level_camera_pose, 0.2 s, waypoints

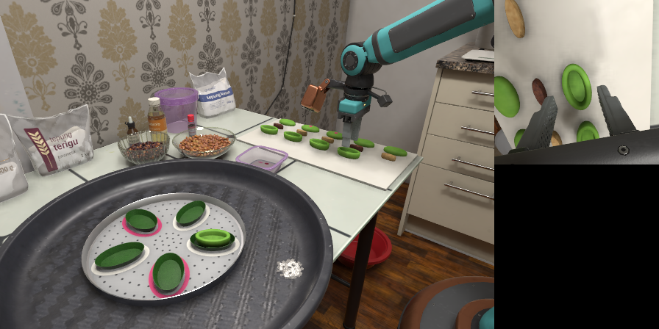R 289 389 883, 0 100 0, -62 0 -78, 49. Camera 449, -1 46 89, 100 2 0
R572597471500600500438500422049

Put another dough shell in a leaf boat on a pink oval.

R572599470
